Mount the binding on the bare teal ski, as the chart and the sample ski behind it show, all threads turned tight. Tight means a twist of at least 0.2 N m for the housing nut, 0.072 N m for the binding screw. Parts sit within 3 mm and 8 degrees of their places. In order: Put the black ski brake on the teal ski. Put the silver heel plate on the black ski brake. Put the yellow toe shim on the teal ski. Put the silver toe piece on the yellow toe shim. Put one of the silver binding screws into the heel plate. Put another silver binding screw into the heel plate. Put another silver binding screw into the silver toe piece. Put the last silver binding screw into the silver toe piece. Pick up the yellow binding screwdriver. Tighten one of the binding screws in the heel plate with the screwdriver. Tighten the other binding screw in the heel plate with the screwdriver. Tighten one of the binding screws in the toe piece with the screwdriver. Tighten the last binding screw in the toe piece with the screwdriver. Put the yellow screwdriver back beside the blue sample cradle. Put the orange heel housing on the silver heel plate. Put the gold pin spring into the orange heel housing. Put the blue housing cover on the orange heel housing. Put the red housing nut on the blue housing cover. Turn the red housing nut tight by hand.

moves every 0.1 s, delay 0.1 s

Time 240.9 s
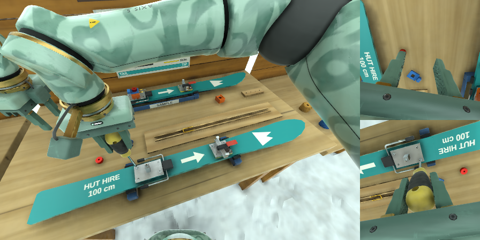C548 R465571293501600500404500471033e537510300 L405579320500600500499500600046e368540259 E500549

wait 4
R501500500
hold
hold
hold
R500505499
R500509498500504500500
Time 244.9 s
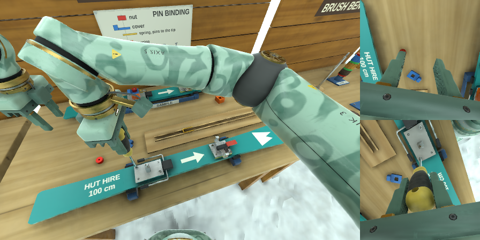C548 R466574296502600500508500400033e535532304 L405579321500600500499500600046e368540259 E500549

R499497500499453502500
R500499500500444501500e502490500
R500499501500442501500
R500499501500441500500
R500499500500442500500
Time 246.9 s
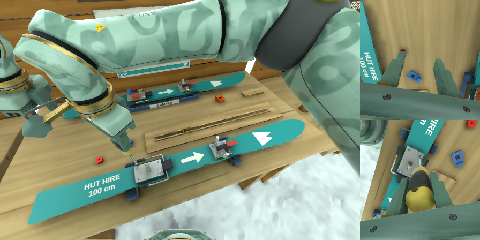C548 R465573296500600500406500534033e537512301 L405579321500600500499500600046e368540259 E500549

R501501500500446500500
R501500500500466500500
R501499500500488500500
hold
R500500499
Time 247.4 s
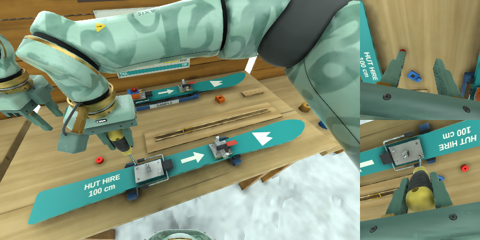C548 R465573296500600500404500472033e537511300 L405579321500600500499500600046e368540259 E500549

R500500499500500500500
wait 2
R500497499
R501497498
R501499495
R501500494
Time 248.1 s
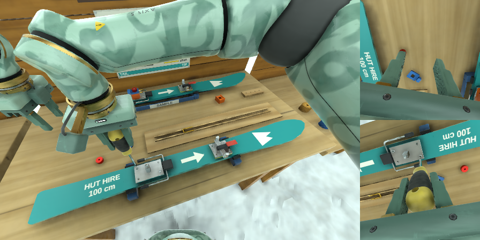C548 R465573295500600500404500471033e537511300 L405579321500600500499500600046e368540259 E500549

R501500496
hold
hold
R500503500
R500506500500504500500
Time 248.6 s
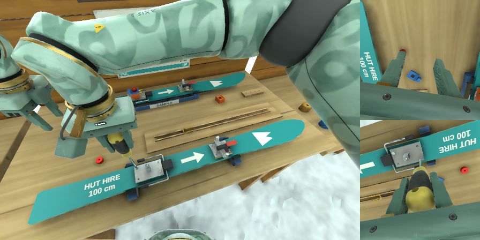C548 R465573294500600500404500471033e537511301 L405579321500600500499500600046e368540259 E500549

R498504500500524500500
R497503500500546500500
R497502501500557500500e497511503
R497502502500559500500
R498502503500559500500
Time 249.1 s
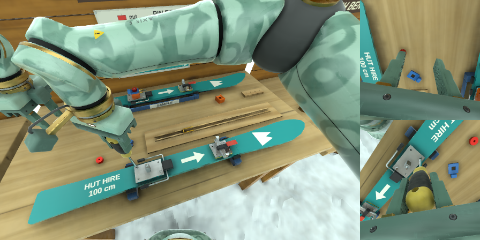C548 R464574294500600500413500550033e536514301 L405579321500600500499500600046e368540259 E500549

R499502503500559500500
R500502503500559500500
R501502503500559499500
R501502503500559499500
R502502502500559499500e500511503
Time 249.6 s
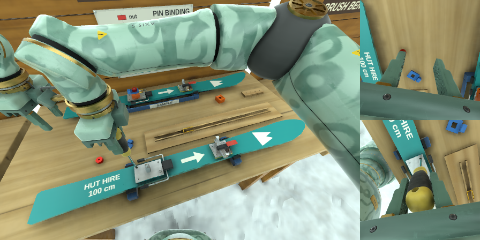C548 R463574296499600500518500598033e536517302 L405579321500600500499500600046e368540259 E500549

R503502501500559499500
R504503501500559499500
R504503500499559499500
R504503499499559499500
R503503498499558499500
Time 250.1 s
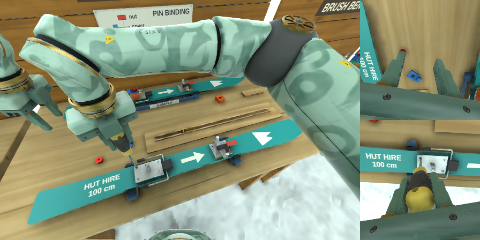C548 R465574297499600502596500527033e537522304 L405579321500600500499500600046e368540259 E500549

R503503498498559500500e500516503
R503503497498559500500
R502503497498559500500
R501503496498559500500
R500503496499560501500
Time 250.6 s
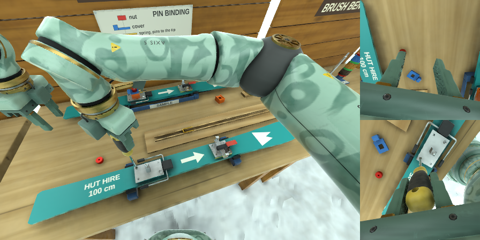C548 R466574297501600502566501425033e537528304 L405579321500600500499500600046e368540259 E500549

R499503497499559501500e497521501
R499502498499555502500
R499499499499534502500
R498496500499508502500
R498495500499477502500
